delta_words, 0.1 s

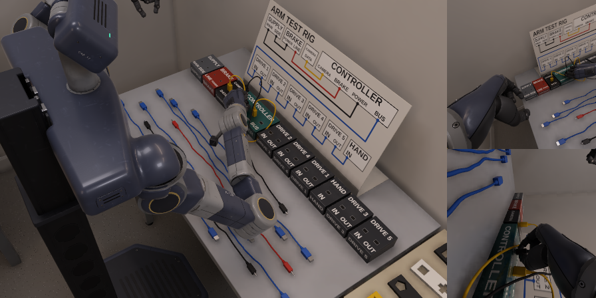R 78 1059 1138, 56 63 54, -53 -22 82, 0, tips 7 43 121, 15 62 126, 7 45 63, -10 43 56, -22 42 51. L -233 805 1311, 18 94 -29, -85 0 -53, 15, tips 15 -26 124, 15 -68 125, 6 -44 74, -10 -41 66, -22 -39 59. Base. Camera 1117, 0 74 67, 100 0 0

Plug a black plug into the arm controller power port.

R right 1 away 3 tipnear 6 tipright 3t511520491i506468485m500500502r500499502l501500500 L right 1 open 1t500501500i500500500m500500499r500500499l500500500 B500500500
